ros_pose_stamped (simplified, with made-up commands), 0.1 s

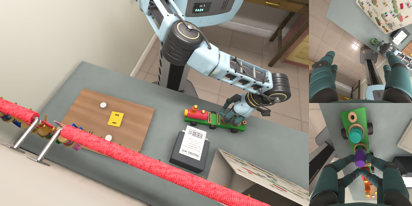R 467 1 859, -15 -23 -96, 83 -56 0, 21, tips 18 -19 130, 19 18 131, -19 7 127, -19 -5 127. L 539 207 1261, 0 0 -100, 0 -100 0, 112, tips 19 66 131, 19 -66 131, -19 -66 131, -19 66 131. Base. Camera 694 -369 1463, -49 14 -86, 23 97 3
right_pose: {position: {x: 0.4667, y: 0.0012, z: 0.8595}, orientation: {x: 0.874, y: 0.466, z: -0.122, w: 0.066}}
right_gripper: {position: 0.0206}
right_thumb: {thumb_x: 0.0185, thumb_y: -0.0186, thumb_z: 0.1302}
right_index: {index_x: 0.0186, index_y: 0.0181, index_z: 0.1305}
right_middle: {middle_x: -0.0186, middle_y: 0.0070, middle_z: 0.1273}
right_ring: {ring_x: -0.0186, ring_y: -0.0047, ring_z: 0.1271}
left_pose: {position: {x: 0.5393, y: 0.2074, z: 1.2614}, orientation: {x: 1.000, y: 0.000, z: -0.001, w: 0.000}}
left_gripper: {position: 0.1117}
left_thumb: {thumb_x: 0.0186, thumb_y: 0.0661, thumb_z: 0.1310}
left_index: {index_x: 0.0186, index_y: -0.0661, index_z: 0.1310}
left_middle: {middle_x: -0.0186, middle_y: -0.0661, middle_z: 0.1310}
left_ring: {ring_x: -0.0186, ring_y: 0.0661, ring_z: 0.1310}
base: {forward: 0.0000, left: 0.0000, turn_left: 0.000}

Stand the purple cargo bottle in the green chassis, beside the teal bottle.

right_pose: {position: {x: 0.4679, y: 0.0020, z: 0.8478}, orientation: {x: 0.874, y: 0.466, z: -0.122, w: 0.066}}
right_gripper: {position: 0.0060}
right_thumb: {thumb_x: 0.0184, thumb_y: -0.0081, thumb_z: 0.1265}
right_index: {index_x: 0.0186, index_y: 0.0007, index_z: 0.1239}
right_middle: {middle_x: -0.0186, middle_y: -0.0008, middle_z: 0.1237}
right_ring: {ring_x: -0.0186, ring_y: 0.0029, ring_z: 0.1235}
left_pose: {position: {x: 0.5393, y: 0.2075, z: 1.2614}, orientation: {x: 1.000, y: 0.000, z: -0.001, w: 0.001}}
base: {forward: -0.0001, left: 0.0001, turn_left: 0.000}
